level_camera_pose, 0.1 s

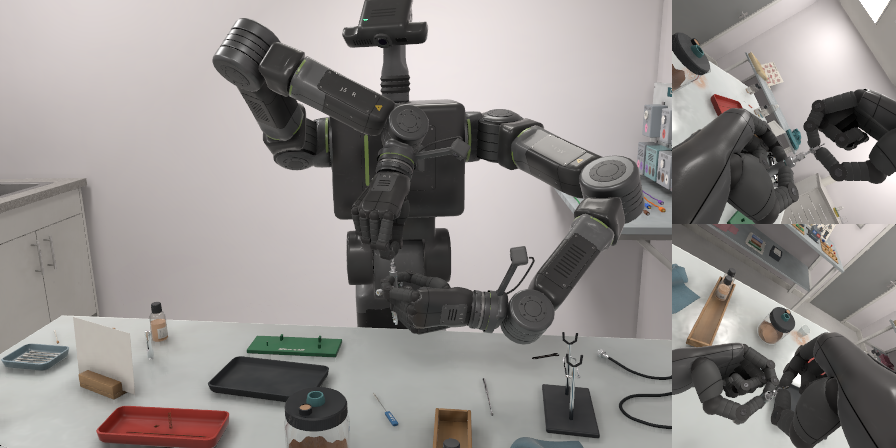R 73 293 931, -2 100 -3, -46 -4 -89, 0, tips 17 37 106, 20 53 108, 6 45 63, -10 42 56, -22 42 51. L 70 325 938, -70 -22 68, 70 -2 72, 0, tips 18 -36 106, 19 -55 108, 7 -45 62, -11 -43 55, -23 -42 51. Base. Camera 502, -1 24 97, 100 4 0
R518573483498600497454496411000t500500500i500500500m500500500r500500500l500500500 L518581485430478568570498572000t500500500i500500500m500500500r500500500l500500500 B500500500

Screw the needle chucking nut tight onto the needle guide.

R518573483498600497454497411000t501505497i501496497 L518581485430479568570498572000t502481489i505520483m500500499l501500499
